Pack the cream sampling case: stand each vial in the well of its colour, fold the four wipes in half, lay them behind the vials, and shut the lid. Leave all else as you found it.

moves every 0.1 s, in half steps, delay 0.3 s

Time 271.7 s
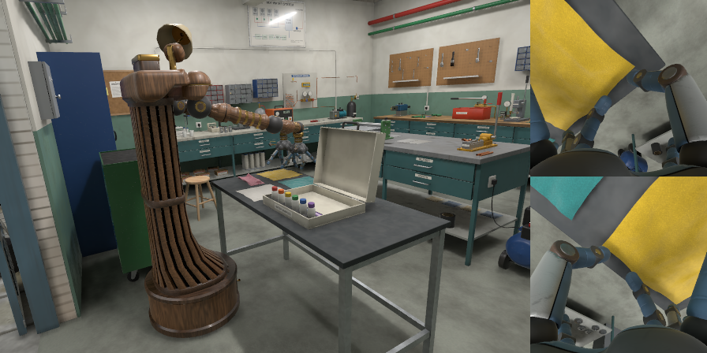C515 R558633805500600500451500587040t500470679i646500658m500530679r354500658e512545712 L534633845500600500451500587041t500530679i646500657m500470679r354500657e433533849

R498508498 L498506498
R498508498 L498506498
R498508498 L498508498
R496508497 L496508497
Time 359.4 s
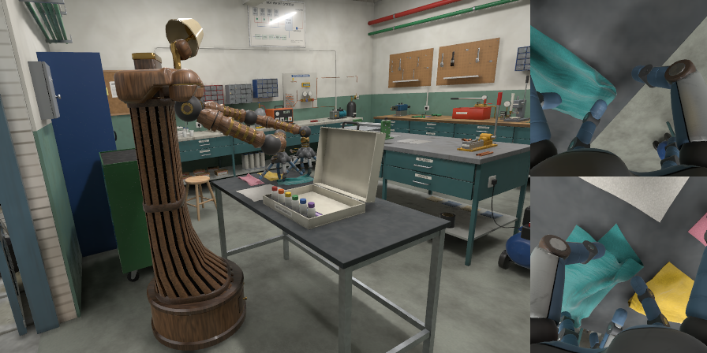C515 R523639756500600500474500597062t500460678i646500658m500542679r357500660e506565653 L568638786500600500471500596062t500540680i645500658m500459679r355500658e472540819

R495496507 L495496507
R493496505 L495498505
R493498505 L493498503
R495498503 L493496503
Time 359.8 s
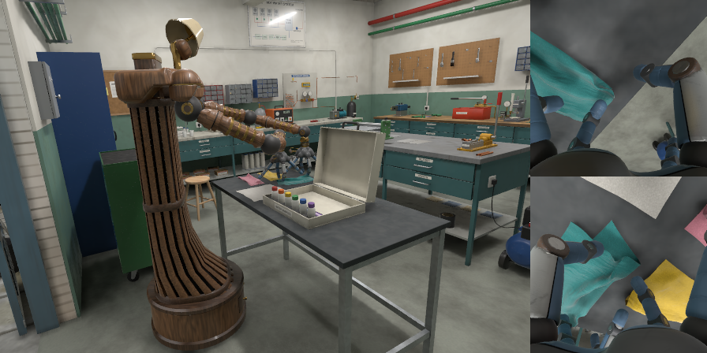C515 R523638758500600500474500597064t500458679i647500657m500542679r354500657e505565655 L567638788500600500471500596064t500542679i646500657m500458679r354500658e471540820

R496496501 L495496503
R498490500 L496490499
R498484500 L498482498
R498474498 L498472498
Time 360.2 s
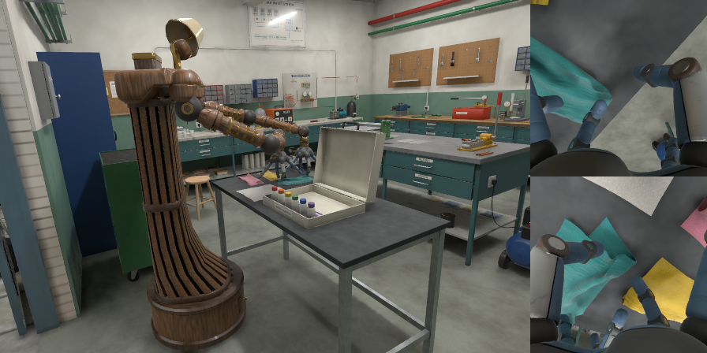C515 R522638760500600500474500597064t500458679i647500657m500542679r354500657e505565656 L566638789500600500471500596064t500542679i646500657m500458679r354500658e470540821

R498466498 L498466498
R498458498 L498458498e504482501
R498454498 L496456497e504476503
R498458498 L496456499e506478501
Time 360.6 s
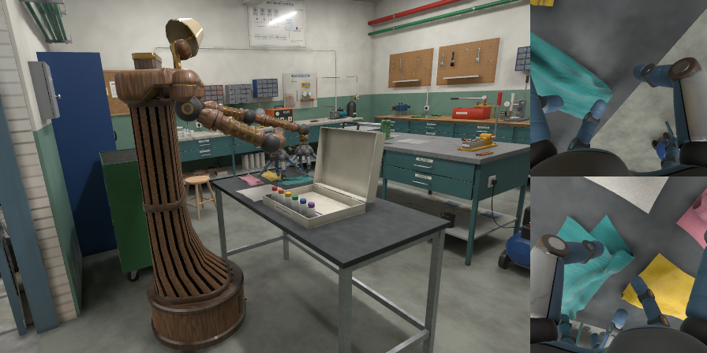C515 R522634760500600500474500597064t500458679i647500657m500542679r354500657e506564656 L566634789500600500471500596064t500542679i646500657m500458679r354500658e469539822

R498462498 L498462498e504484499
R498472498 L500470498
R498480498 L498480498
L498490498
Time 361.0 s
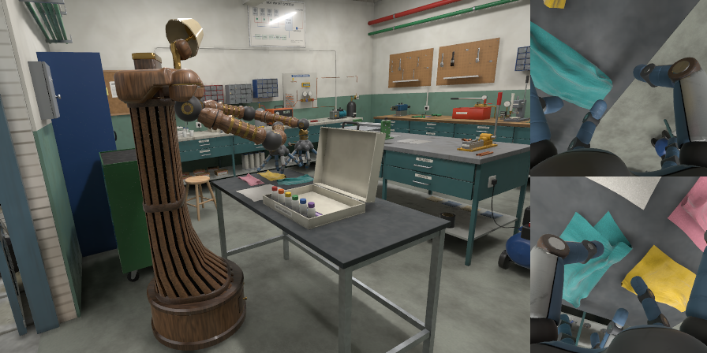C515 R521625760500600500474500597064t500458679i647500657m500542679r354500657e507560656 L565625790500600500471500596064t500542679i646500657m500458679r354500658e469533824

hold
hold
hold
R490498486t500502499m500498499 L488498484t500498500m500502500
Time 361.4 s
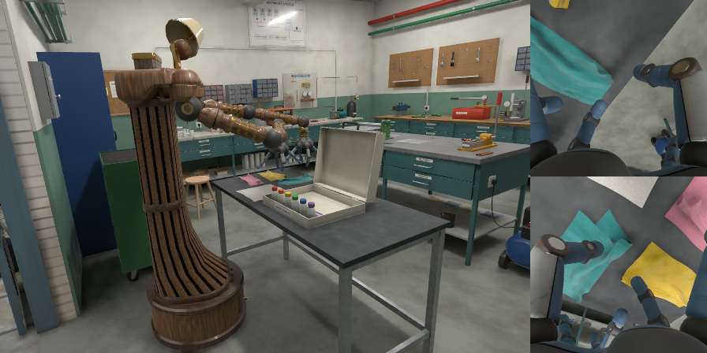C515 R522622760500600500474500597064t500458679i647500657m500542679r354500657e508558656 L566622790500600500471500596064t500542679i646500657m500458679r354500658e469531825

R478498472500498500500t500508497i497500502m500489496r504500504e503506478 L480498471t500492497i496500504m500511496r504500503
R466498458t500502499i499500500m500498499r500500501e504512462 L468498457t500498499i499500500m500503499r500501500
R456500445500496500500t500507497i498500502m500489496r504500504e501520452 L460498443t500492497i496500503m500512496r504500503
R447500433t500497502i502500498m500504503r499500499e498526443 L452498432t500503502i502500498m500495502r498500498
R442500427500496502500t500503499i499500502m500496499r501500500e497526439 L447500425500498500500
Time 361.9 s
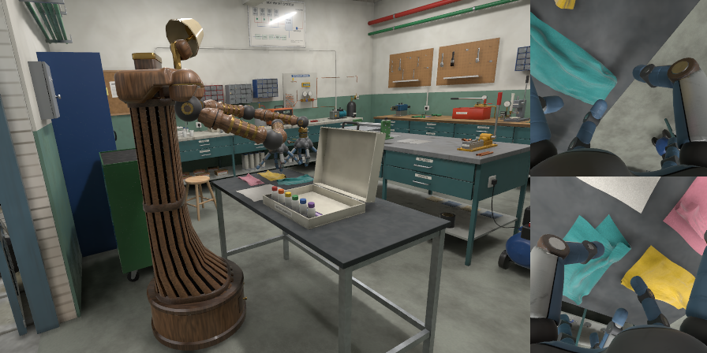C515 R518622756500600500473500596055t500463677i645500659m500537677r355500658e509560651 L563622786500600500471500596054t500537677i645500659m500464677r356500659e468532826

R440502426500494502500t500508498i495500504m500489496r503500502e497520437 L445502423
R440502426498494502500t500497501i503500497m500504501r498500498e507494438 L445502423r498500499
R441502424498494502500i503500497e507490438 L445500421498500502500
R441502424t500492503m500511504e501498437 L445500421
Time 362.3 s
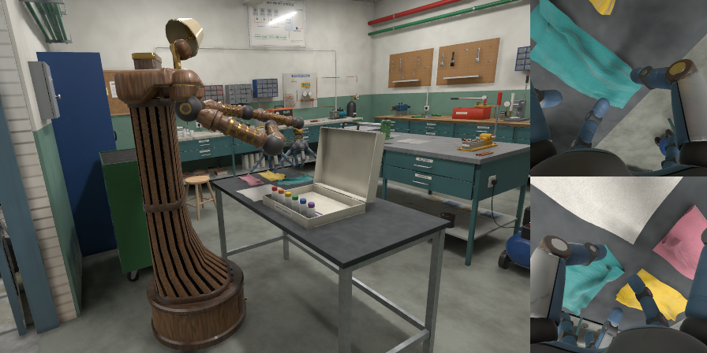C515 R508622744500600501471499596053t500463678i644500659m500536677r356500660e508565640 L554622773501600501470499595055t500538678i645500658m500463677r356500659e466532827

R439502424498496502500m500505502e509482441 L445500423
R441500424498494502500e507478442 L445500423
R441502424498494502500e495498441 L445502423
R441504424498496502500e487510441 L445504423
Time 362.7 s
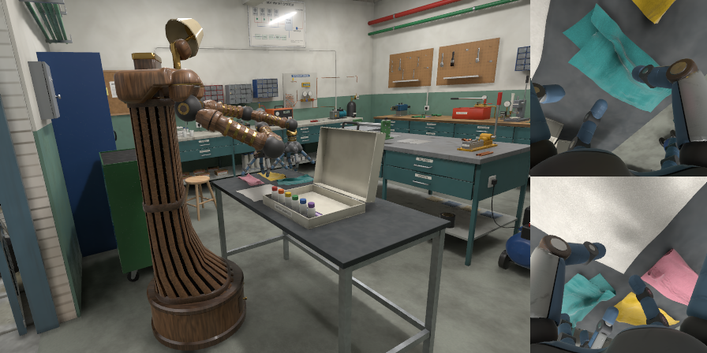C515 R494623726501600501467499594058t500461679i645500658m500539678r355500658e510563622 L540623754501600500470500595060t500539679i646500657m500460678r354500657e467534826

R440512426498496502500e482516443 L445512423500498502500
R442522431e480518444 L446520427
R449530438 L451528436
R455532449 L459532449
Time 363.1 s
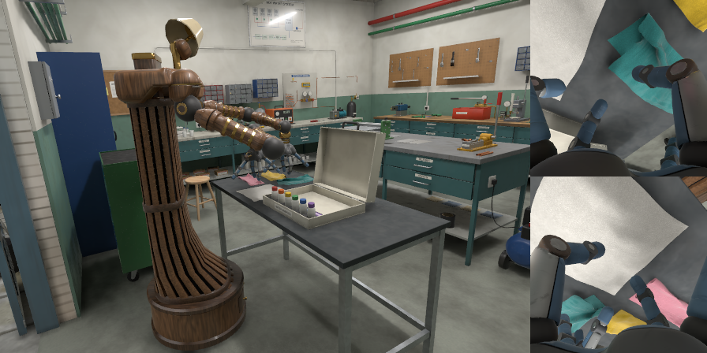C515 R482623712501600501464500593060t500460679i645500658m500540679r355500658e508563612 L530623739500600500470500595060t500539679i646500657m500460678r354500657e470536823

R467526463 L469526463e511518479
R478518474 L480518475
R488510488 L488508488
hold
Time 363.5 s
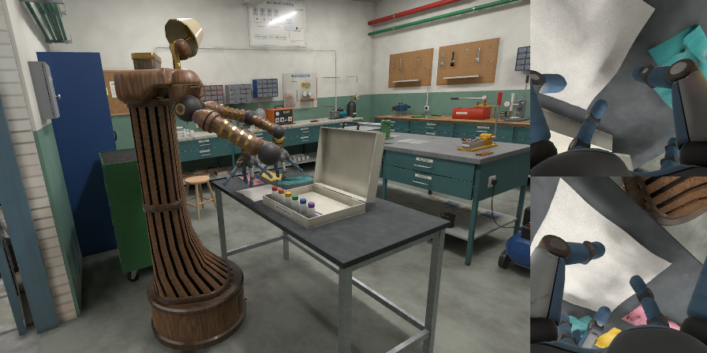C515 R471629698500600500463500593060t500460679i645500658m500540679r354500658e503568600 L519629726500600501469499595060t500539679i646500657m500460678r354500657e473542817

L498498500
R498498500
L498500500
R498506500 L498504500
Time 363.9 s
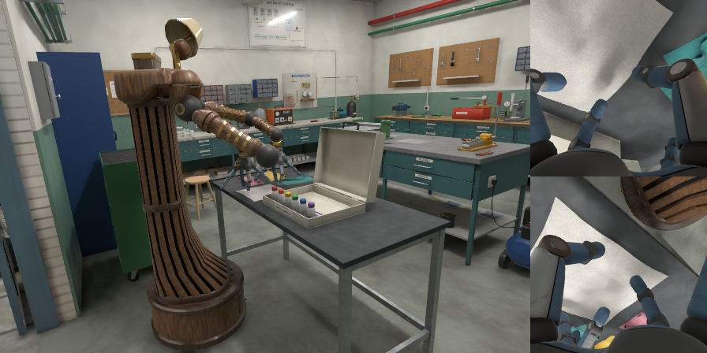C515 R468632695500600500463500593060t500460679i645500658m500540679r354500658e501569597 L516632722500600500469500595060t500539679i646500657m500460678r354500657e474543815

R500514500 L498512500
R500522498 L500522500
R500526498 L500528500
R500530500 L500530500
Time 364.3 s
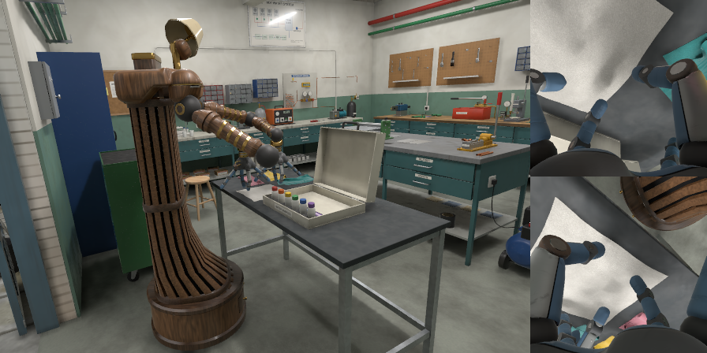C515 R468633695500600500463500593060t500460679i645500658m500540679r354500658e501569598 L516632722500600500469500595060t500539679i646500657m500460678r354500657e474543815

R500530500 L500530500
R500524500 L498524500
R500516498 L498514500
L500506500
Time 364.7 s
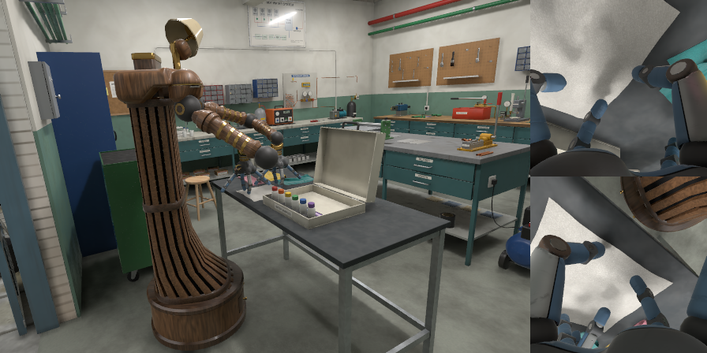C515 R468639695500600499463500593060t500460679i645500658m500540679r354500658e500571597 L517638722500600500469500595060t500539679i646500657m500460678r354500657e473547814

hold
hold
hold
R498502500
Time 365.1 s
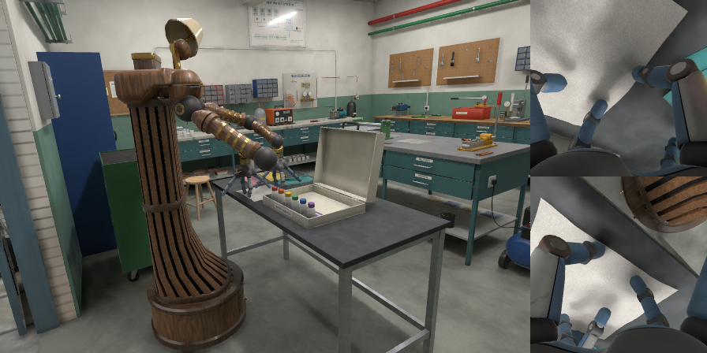C515 R469643695500600499463500593060t500460679i645500658m500540679r354500658e499572596 L517642722500600500469500595060t500539679i646500657m500460678r354500657e473549814

L498502500
R498504500 L498504500
R498504500 L498504500
R498504498 L498504500
R498506498 L498504500
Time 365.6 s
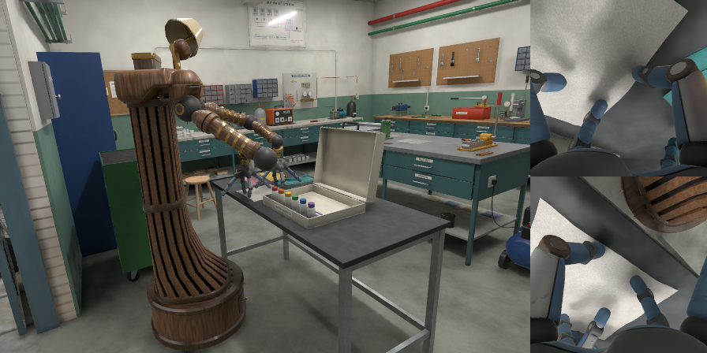C515 R469643695500600500463500593060t500460679i646500658m500540679r354500658e499572596 L517643722500600500469500595060t500539679i646500657m500460678r354500657e473549814

hold
R500504498 Lm501500501
hold
hold
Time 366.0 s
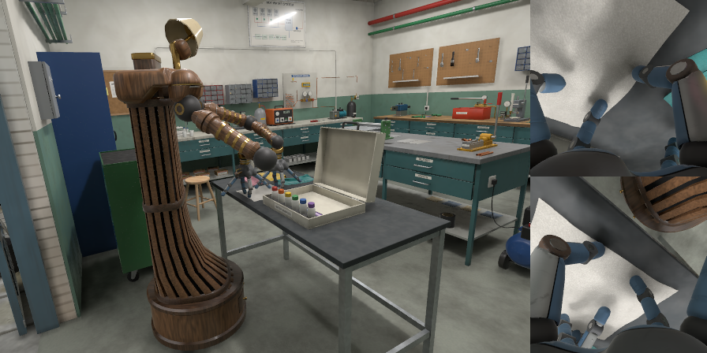C515 R469643695500600500463500593060t500460679i646500658m500539678r354500658e499572596 L517643723500600500469500595060t500539679i646500657m500460678r354500657e473550814

Rt500505500m500496501 Lt500495500m500504501
hold
Rt500505500 Lm500505500
Rt500505500m500501500 Lt500494500m500506500
Rt500505500 Lt500495500m500506500
R498504498t500505500 Lt500494500
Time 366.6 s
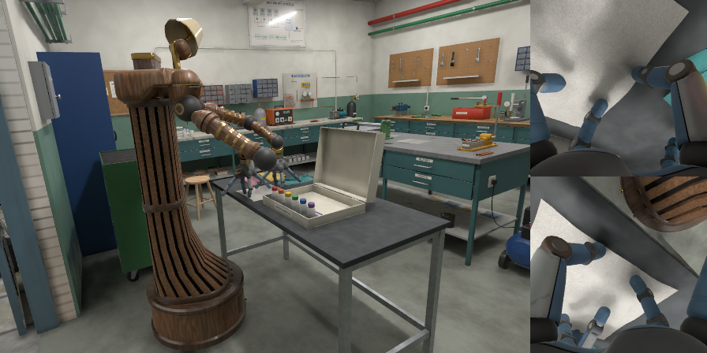C515 R469643695500600500463499593056t500463679i646500658m500539679r354500658e499572596 L517643723500600500469500595056t500537679i646500657m500462679r354500657e472550814

Rt500506500 Lt500494499m500507499
R498504500t500506499 Lt500494499m500507499
Rt500507499 Lt500494500m500507499
Rt500506499 Lt500495500m500507499
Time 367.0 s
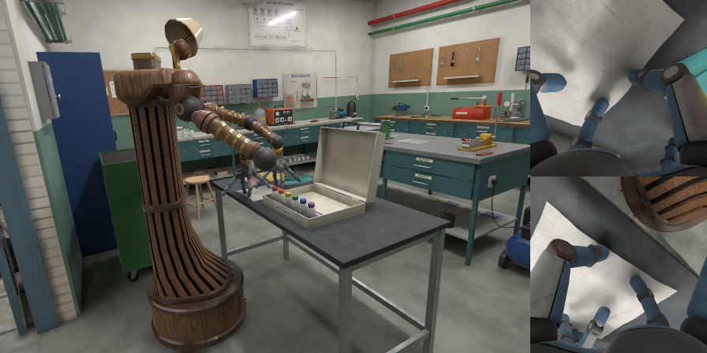C515 R469643695500600500463500593052t500468679i645500658m500540679r354500658e499572596 L517643722500600500469500595048t500532679i646500657m500464680r354500657e472550814

Rt500505500m500501500 Lt500495500m500507499
Rt500505500 Lt500494500m500508499
R498504498t500505500 Lt500495500
Rt500505500 Lt500495500m500508499
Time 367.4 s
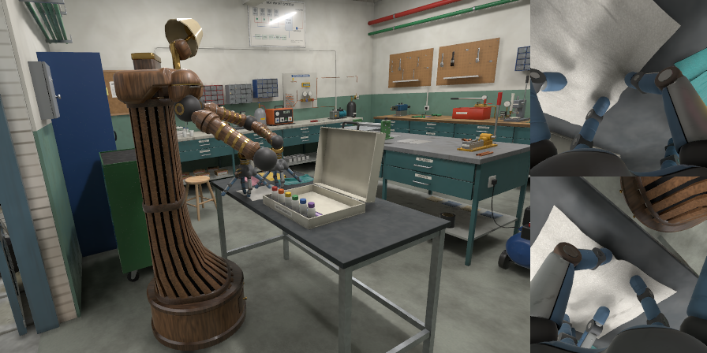C515 R469643695500600500463500593045t500474679i646500658m500539678r354500658e499572596 L517643722500600499469501595039t500525679i646500657m500466680r354500657e472550814

Rt500506500m500501501 Lt500494500m500509499
Rt500506499 L495506503t500495500
Rt500507499 Lt500494500m500510498
Rt500507499 L495506505t500494500m501511498
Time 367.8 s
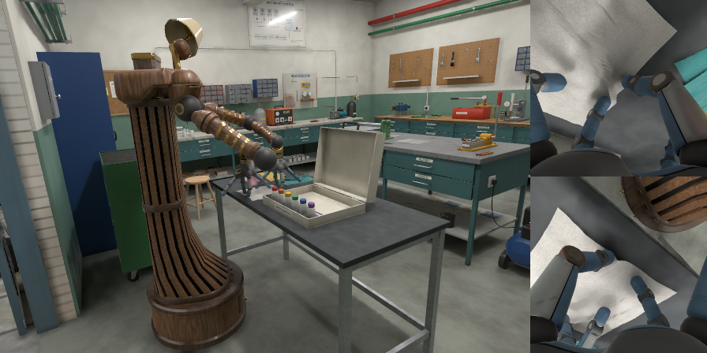C515 R469643695500600500463500593043t500478680i645500658m500541678r354500658e499572596 L517643722500600499469501595031t500519679i646500657m500468680r354500657e472550814

R498504502t500506499 Lt500494500
R498504502t500507499m500501500 Lt500494499m500509498
Rt500506499 Lt500499499m500508498
Rt500505500 Lm500508498
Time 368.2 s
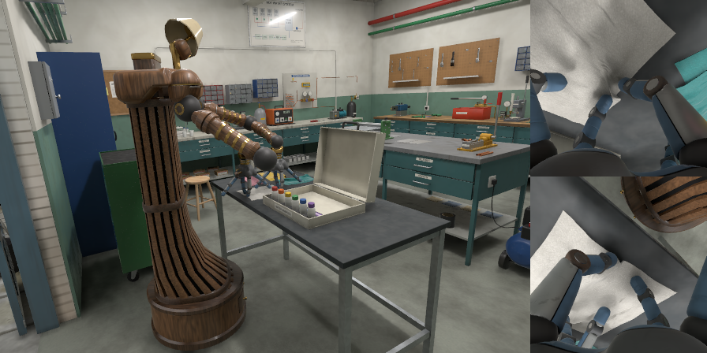C515 R469643695500600500463500593037t500484680i646500658m500541679r354500658e499572596 L517643722500600499469501595016t500511679i646500657m500475680r354500657e472550814

R498504500t500506500 Lm500506500
Rt500506500 Lm500505500
Rt500507500 L498504498m500505500
Rt500508498m500494499 Lm500506499
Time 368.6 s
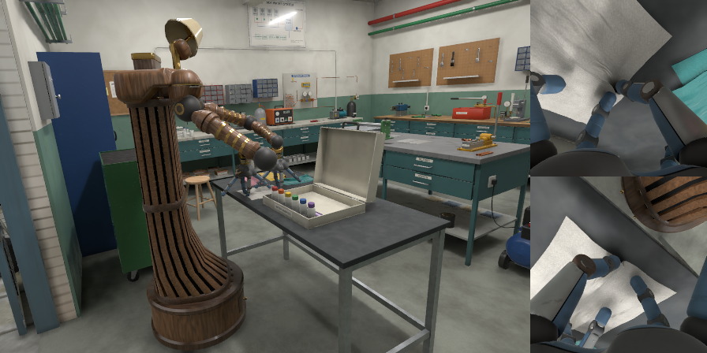C515 R469643695500600499463500593030t500491679i645500658m500541678r354500658e499572596 L517643723500600500469500595006t500509678i646500657m500483679r354500657e473550814

Rt500513491i494500505m500482494r506500505 Lm500506499
Rt500520485i492500506m500472488r508500506 L498506502m500507499
R498500502t500518487i492500506m500473488r508500506 Lm500507499
R498498500t500511495i492500506m500483492r508500506 Lm500508500
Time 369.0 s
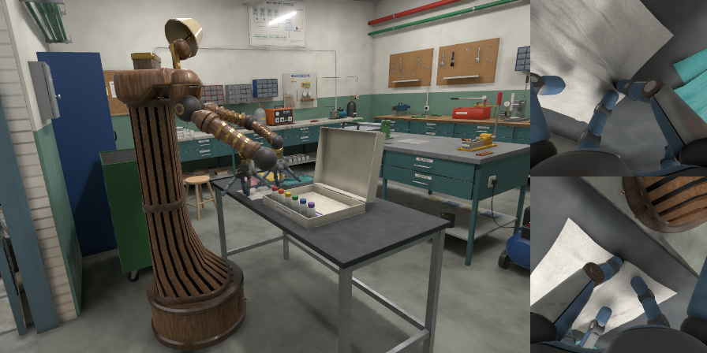C515 R469643694500600499463501593027t500494681i646500658m500541678r354500658e499572596 L517643722500600500469500595004t500510679i646500657m500486680r354500657e473550813

R498502500t500509497i492500506r508500506 Lm500509500
R498504500t500510496i492500505m500486493r508500505 Lm500509499
R498504500i492500505m500484492r508500505 L495508505502500500500t500491495i497500503m500515490r502500502
R500504500i492500505r508500505 Lt500482490i492500506m500525481r505500505
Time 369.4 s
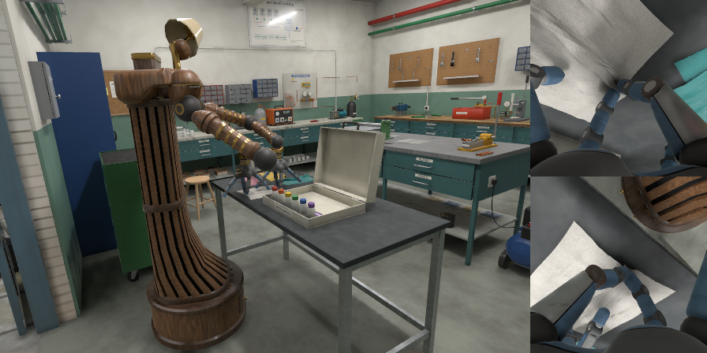C515 R469643695500600500463500593000t500509672i637500664m500524673r363500664e499572596 L517643722500600499469501595001t500510679i646500657m500489681r354500657e473550814

R500506500t500509494i492500505m500483491r508500505 L497506504t500477485m500533473r508500507
Ri492500504r509500505 Lt500480487i492500506m500535474r509500507
R498504500i491500504r509500504 Li492500506r508500506
Ri493500503r507500503 Li492500505r508500506
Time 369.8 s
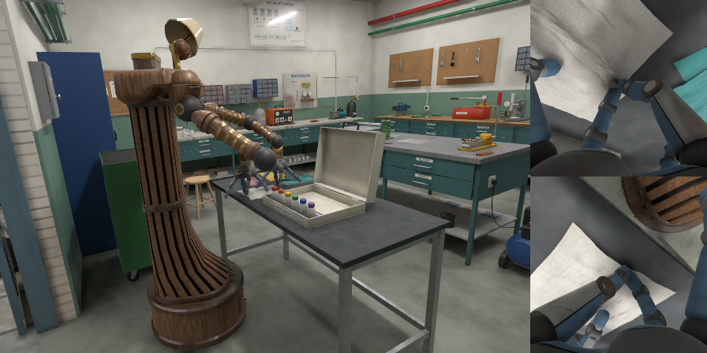C515 R469644695500600500463500593000t500511673i627500671m500525674r373500671e499572596 L517643722500600499469501595000t500509679i643500660m500491682r355500659e472550814

Li492500505r508500505
Li492500505r508500505
Ri499500501 Li492500505r507500504
Li492500505r507500504
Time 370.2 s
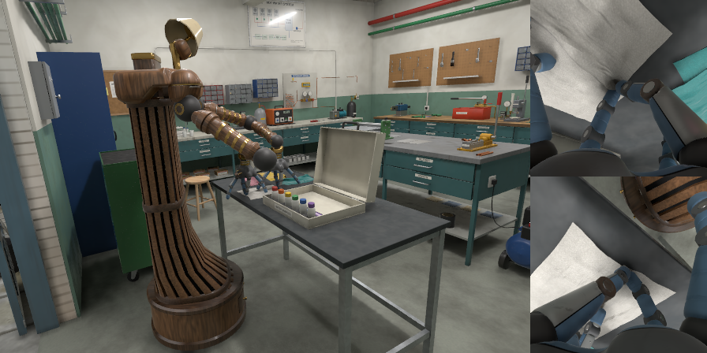C515 R469644695500600500463500593000t500511673i618500676m500525674r381500675e498572596 L517643722500600500469501595000t500508678i633500667m500490682r366500667e472550814

Li491500504r507500504
Li492500504r506500503
Lr504500502
Lr503500501
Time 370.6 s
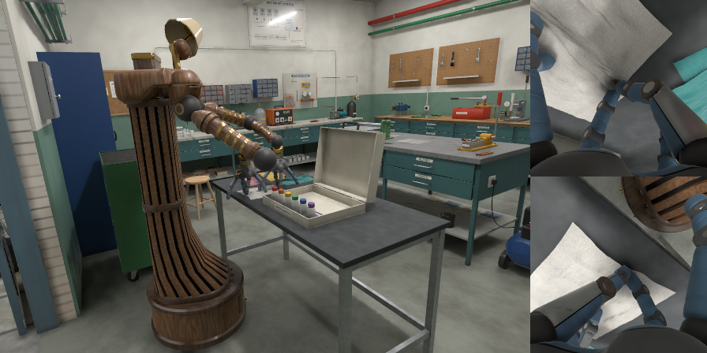C515 R469644695500600500463500593000t500511673i616500677m500525674r382500675e498572596 L517643722500600500469501595000t500508678i624500673m500490682r374500672e472550814

Lr503500501
Lr503500501
Lr503500501
hold
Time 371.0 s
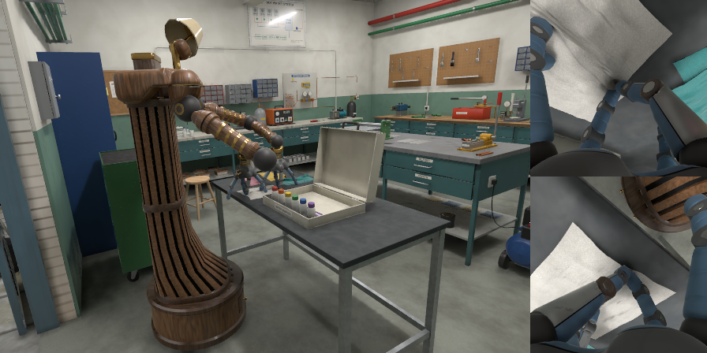C515 R469644695500600500463500593000t500511673i616500677m500525674r382500675e498572596 L517643722500600500469500595000t500508678i616500677m500490682r382500676e473550814

hold
R498492502t500504497i503500499m500485493r500500501
R498480502t500486505i515500492m500496499r489500494 L495502503
R498472502t500463507i524500486m500508503r478500487 L495496503
R497470504t500455505i522500486m500514504r479500487 L496492501
R495472503t500468502i516500488r482500487 L496486499
R495476503t500482499r490500492 L496484499
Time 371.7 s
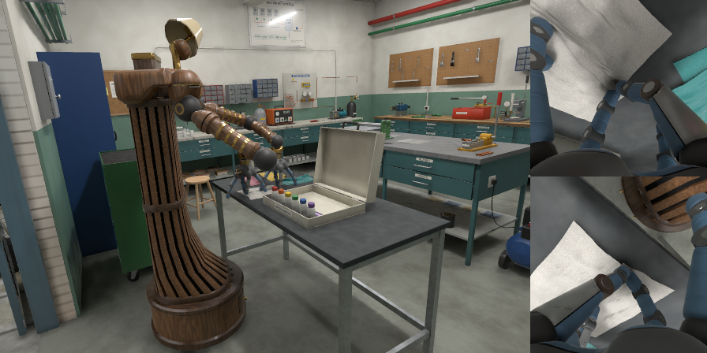C515 R469642695500600500463500593000t500505676i623500673m500523674r377500674e499572596 L517643722500600500469500595000t500508678i616500677m500490682r385500677e472549814

R495486503 L496484499
R495496503i505500496r496500496 L498484500
R497500504r498500498 L498484500
R497500504 L498484500
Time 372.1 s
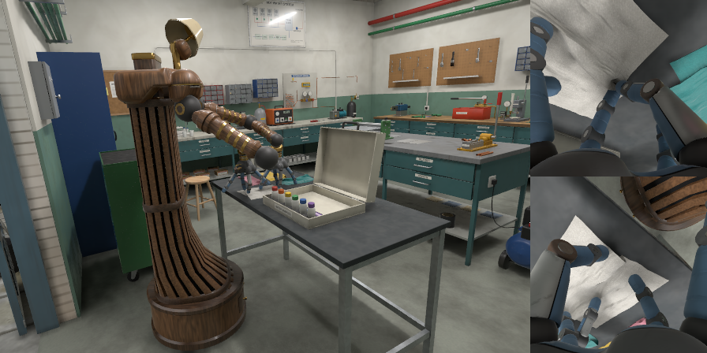C515 R468636696500600500463500593051t500466679i640500663m500537678r358500661e500571598 L516640723500600500469500595000t500508678i616500677m500490682r385500677e472548814

R495500503500498500500i504500496r497500497 L496484499
L496484499
R498498502i503500497 L496484499
R497498504i505500496 L496484499
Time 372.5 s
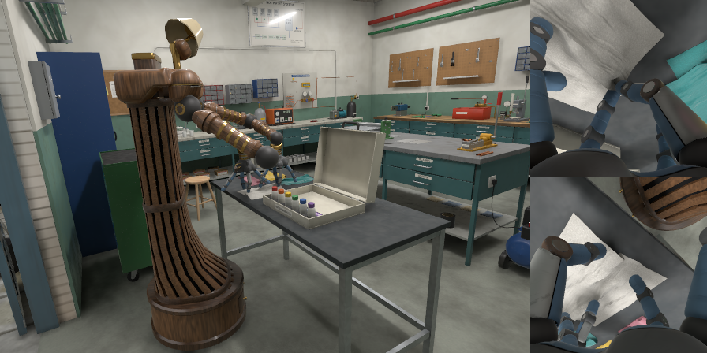C515 R468636697500600500463500593055t500463679i643500660m500538678r357500660e501571599 L516637723500600500469500595000t500508678i616500677m500490682r385500677e473547815

R495500503 L496486497
R495500503i504500497 L498488498
Ri501500499 L498490500502500500500
hold
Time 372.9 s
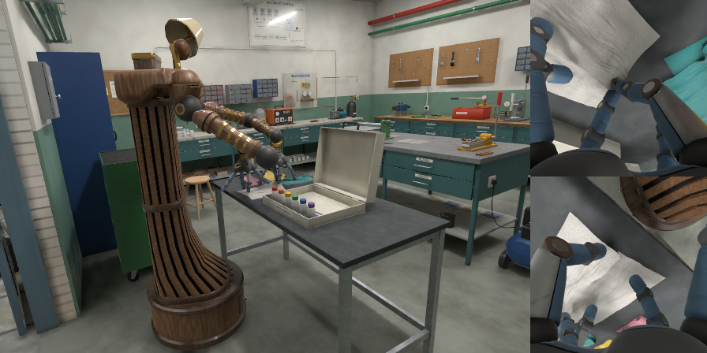C515 R467636698500600499462500592055t500463679i644500659m500538678r357500660e501571600 L516633723500600500469500595000t500508678i616500677m500490682r385500677e473545816

R498500500 L498496500
hold
hold
hold
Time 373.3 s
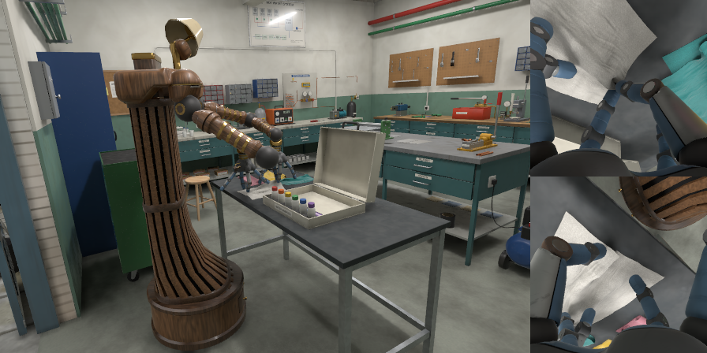C515 R467636698500600499462500592055t500463679i645500658m500538678r357500660e501571600 L516632723500600501469499595000t500508678i616500677m500490682r385500677e473544815

hold
R500502500t500501500m500499501r497500498
R502508500t500503499i501500499m500496499r498500498
R506516499t500501500i502500498m500499500r498500498
R508520499
R510522501
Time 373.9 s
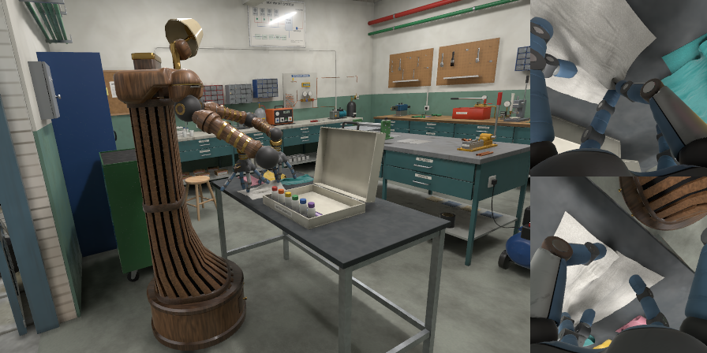C515 R467636698500600500462500592055t500463679i644500659m500538679r356500660e501571601 L516631723500600501469499595000t500508678i616500677m500490682r385500677e473544815

R510520501i503500497
R506516499
R504510499
R502504500
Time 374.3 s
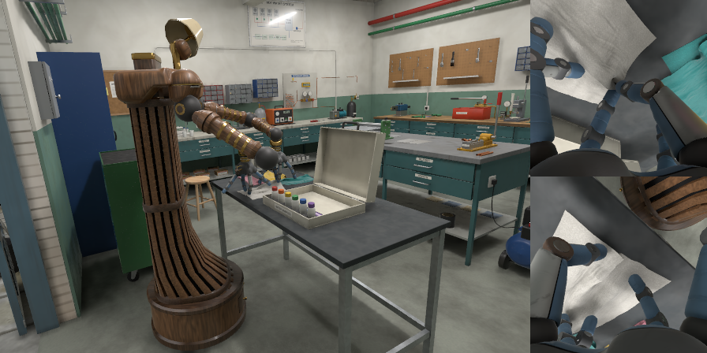C515 R469640698500600499462500592053t500464679i644500660m500536678r355500658e500572600 L516631723500600501469499595000t500508678i616500677m500490682r385500677e473544815

hold
hold
hold
hold
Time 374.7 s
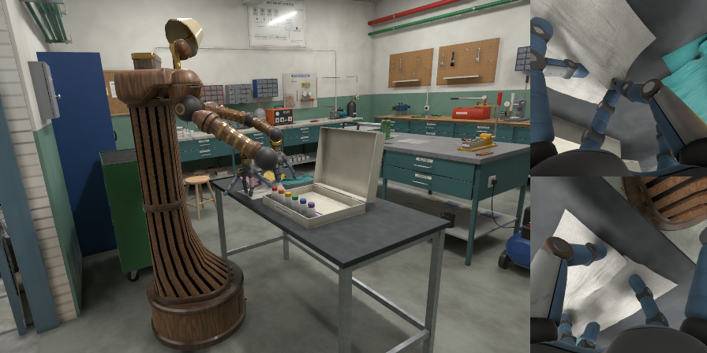C515 R471643698500600500462500592053t500464679i644500660m501536678r355500658e500572599 L516631723500600501469499595000t500508678i616500677m500490682r385500677e473544815

R498500500
R498502500
hold
R498502500
R498504500m499501501
hold
Rt500499500
hold
Rm499502501
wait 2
Rt500504500i502500498m499497501
hold
R498502498t500505500m500496500
Rt500505500m499500500
Rt500505500
Rt500505500
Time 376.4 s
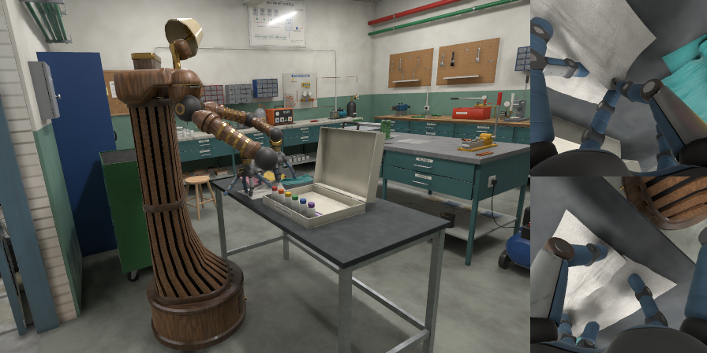C515 R471643699500600500462500592049t500466679i643500661m500534679r355500658e500573599 L516631723500600501469499595000t500508678i616500677m500490682r385500677e473544815

Rt500505500
Rt500506500
Rt500506500
Rt500505497m500493497r501500500
Rt500513493i499500500m500481492r506500505
R498502502t500519489i496500503m500472486r508500506
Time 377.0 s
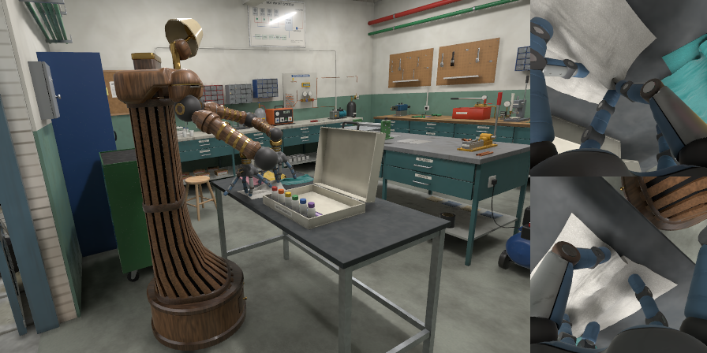C515 R471643698500600500462500592045t500471680i642500661m500536679r355500658e500572599 L516631723500600501469499595000t500508678i616500677m500490682r385500677e473544815

R498500502t500517491i493500506m500475488r508500506
R498500500t500510495i494500504m500485493r508500506
Rt500486509i511500491m500518511r492500494
R498498500t500489507i511500490m500514509r491500494
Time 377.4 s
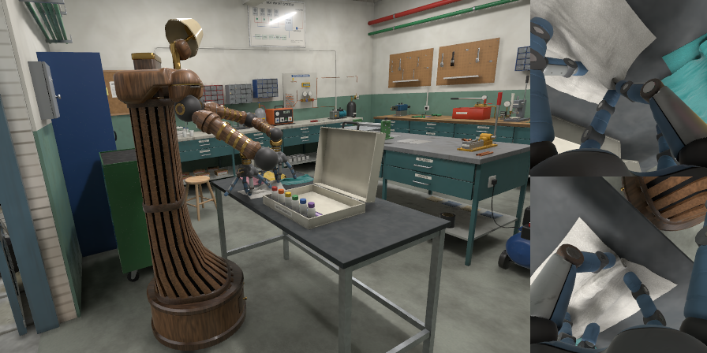C515 R471643698500600499462500592007t500488672i637500666m500515670r360500663e500573599 L516632723500600501469499595000t500508678i616500677m500490682r385500677e473544815

R498498500t500499501i505500496m500501502r498500498
Rt500517492i494500504m500478489r506500505
Rt500520491m500473486r508500506
Rt500513494i492500506m500482491r508500506
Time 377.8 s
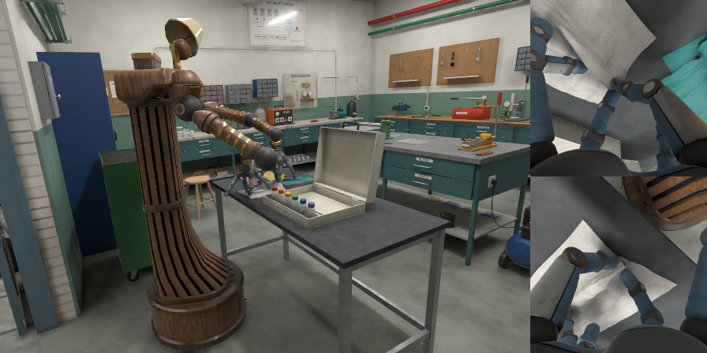C515 R471644699500600500462500592019t500482677i641500662m500520675r357500660e500573599 L516631723500600501469499595000t500508678i616500677m500490682r385500677e473544815

Rt500510495i492500505m500484492r508500506
Rt500510494i492500505m500483490r508500505
Ri492500505r508500505
Rt500511493i492500505m500482488r508500505
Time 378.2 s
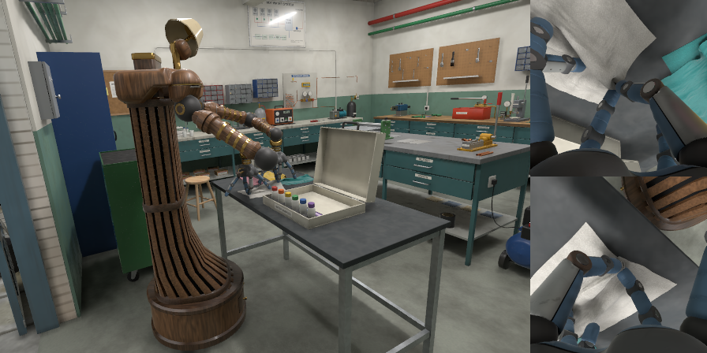C515 R471643699500600500462500592000t500492673i636500665m500511673r364500666e500573599 L516631723500600501469499595000t500508678i616500677m500490682r385500677e473544815

R498494500i492500505r508500505 L498496500
R498488498i491500504r507500504 L498492500
R498480498i492500504r504500502 L500486500
R500472500 L500482498
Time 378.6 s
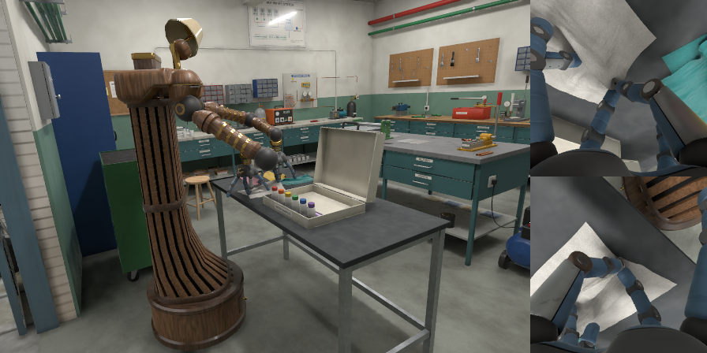C515 R471643699500600500462500592000t500492674i626500672m500511674r374500672e500573599 L516631723500600501469499595000t500508678i616500677m500490682r385500677e473544815

R500466498r502500500 L498478498
R498462498r502500501 L498476498
R498458498r503500501 L500474498
R496460497r503500501 L500474500
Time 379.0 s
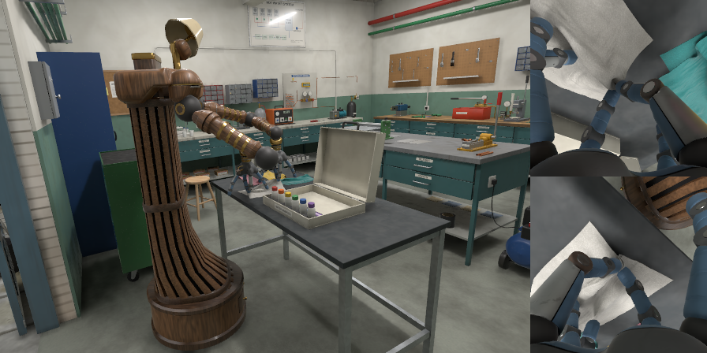C515 R471639698500600500462500592000t500492674i617500676m500511674r380500676e501571599 L516629723500600501469499595000t500508678i616500677m500490682r385500677e473543816

R498460500 L500474500
R498460498e519468505 L500474500
R498458498e533444507 L500474498
R498458498e529448506 L500474498
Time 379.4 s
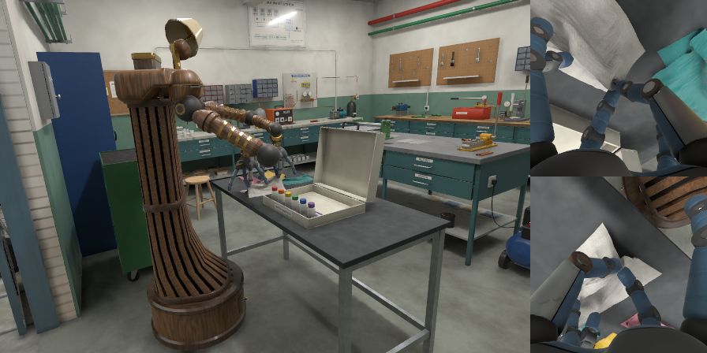C515 R471631698500600500462500592000t500492674i616500677m500511674r383500677e502569600 L516624723500600501469499595000t500508678i616500677m500490682r385500677e474541816

R498458498 L500474498
R498460498 L500474500
R498462498e516466502 L500476500
R500466498e524444504 L500478500
